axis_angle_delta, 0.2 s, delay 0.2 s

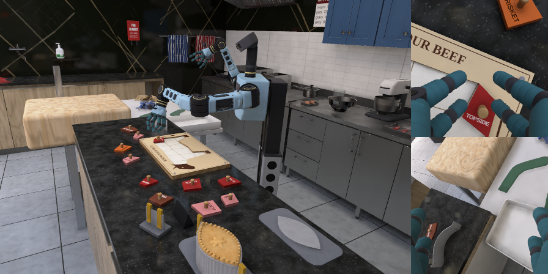R 397 -467 406, 80 -8 -60, -41 -80 -44, 112, tips 19 -66 131, 19 66 131, -19 66 131, -19 -66 131. L 582 188 95, 26 31 -91, 80 -61 2, 27, tips 19 22 131, 19 -22 131, -19 -22 131, -19 22 131. Base. Camera 258 1689 612, 2 -94 -34, -100 -4 3

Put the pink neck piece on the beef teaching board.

right position: 0.0 0.0 0.0; rotation: -0.93 -0.31 -0.22 0.1
left position: 3.0 6.8 1.2; rotation: 0.05 -0.03 -1.00 19.7; gripper: 2.8; thumb: 0.0 0.0 0.0; index: 0.0 0.0 0.0; middle: 0.0 -0.1 0.0; ring: 0.0 0.1 0.0
base: 0.0 0.0 0.0
